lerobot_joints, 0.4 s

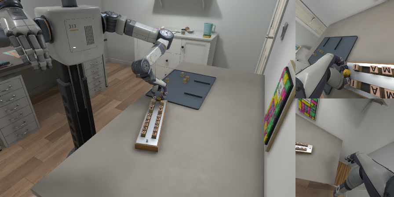R joints 98 74 -63 120 -97 93 -137, 469 -328 1261, 0 0 -100, 100 0 0, 96, tips 15 -12 123, 21 106 124, 4 106 125, -13 107 122, -28 104 102. L joints 71 39 -97 112 47 -109 144, 475 215 912, 0 -1 -100, -35 -94 1, 26, tips 16 -27 124, 23 -68 125, 6 -68 125, -10 -41 58, -22 -41 53. Torso joints 772. Base. Camera 1046 -487 1434, -59 63 -50, 73 69 1
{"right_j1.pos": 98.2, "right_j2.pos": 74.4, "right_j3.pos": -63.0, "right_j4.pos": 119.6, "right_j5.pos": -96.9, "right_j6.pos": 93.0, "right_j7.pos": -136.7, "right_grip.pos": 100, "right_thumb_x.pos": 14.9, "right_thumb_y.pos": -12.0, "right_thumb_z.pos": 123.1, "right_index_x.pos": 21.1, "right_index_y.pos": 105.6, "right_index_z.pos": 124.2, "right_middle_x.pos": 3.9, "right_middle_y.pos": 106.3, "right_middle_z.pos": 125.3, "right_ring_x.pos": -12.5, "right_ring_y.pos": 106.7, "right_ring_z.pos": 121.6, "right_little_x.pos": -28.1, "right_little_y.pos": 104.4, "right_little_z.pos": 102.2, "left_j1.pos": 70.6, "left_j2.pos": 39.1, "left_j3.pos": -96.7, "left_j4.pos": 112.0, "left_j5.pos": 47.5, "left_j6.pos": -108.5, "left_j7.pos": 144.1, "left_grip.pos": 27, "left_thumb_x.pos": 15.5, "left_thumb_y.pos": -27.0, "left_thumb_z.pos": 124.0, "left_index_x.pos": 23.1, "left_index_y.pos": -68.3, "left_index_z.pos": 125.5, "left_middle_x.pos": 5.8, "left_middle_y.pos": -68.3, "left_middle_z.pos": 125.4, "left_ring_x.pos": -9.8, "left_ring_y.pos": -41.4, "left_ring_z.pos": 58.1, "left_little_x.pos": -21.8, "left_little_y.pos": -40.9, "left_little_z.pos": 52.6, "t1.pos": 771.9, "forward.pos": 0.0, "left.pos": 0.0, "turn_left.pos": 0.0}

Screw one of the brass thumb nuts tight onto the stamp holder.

{"right_j1.pos": 98.2, "right_j2.pos": 74.4, "right_j3.pos": -63.0, "right_j4.pos": 119.5, "right_j5.pos": -96.9, "right_j6.pos": 92.9, "right_j7.pos": -136.8, "right_grip.pos": 100, "right_thumb_x.pos": 14.9, "right_thumb_y.pos": -12.0, "right_thumb_z.pos": 123.1, "right_index_x.pos": 21.1, "right_index_y.pos": 105.6, "right_index_z.pos": 124.2, "right_middle_x.pos": 3.9, "right_middle_y.pos": 106.3, "right_middle_z.pos": 125.3, "right_ring_x.pos": -12.6, "right_ring_y.pos": 106.7, "right_ring_z.pos": 121.6, "right_little_x.pos": -28.1, "right_little_y.pos": 104.4, "right_little_z.pos": 102.2, "left_j1.pos": 70.0, "left_j2.pos": 37.1, "left_j3.pos": -95.2, "left_j4.pos": 109.4, "left_j5.pos": 50.4, "left_j6.pos": -111.8, "left_j7.pos": 149.0, "left_grip.pos": 11, "left_thumb_x.pos": 15.9, "left_thumb_y.pos": -39.0, "left_thumb_z.pos": 121.2, "left_index_x.pos": 23.1, "left_index_y.pos": -59.5, "left_index_z.pos": 123.7, "left_middle_x.pos": 5.6, "left_middle_y.pos": -59.8, "left_middle_z.pos": 122.8, "left_ring_x.pos": -9.8, "left_ring_y.pos": -39.9, "left_ring_z.pos": 64.4, "left_little_x.pos": -21.4, "left_little_y.pos": -39.1, "left_little_z.pos": 58.1, "t1.pos": 771.4, "forward.pos": 0.0, "left.pos": -0.1, "turn_left.pos": 0.0}
